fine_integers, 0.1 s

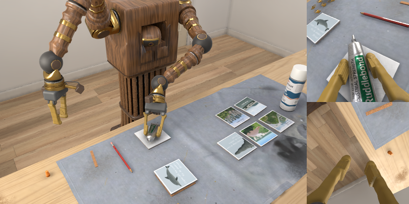R 347 -559 140, 9 -10 -99, 70 -71 14, 30. L 504 -263 29, 55 -56 -62, -71 -71 0, 33. Camera 1143 -693 731, -67 46 -58, 57 82 0
34729,-55914,14000,27885,11428,719,3018,50438,-26306,2943,23627,-9812,11460,3323

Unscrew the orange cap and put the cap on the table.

34721,-55900,13992,27890,11429,710,3018,50399,-26325,2906,23621,-9807,11459,5630
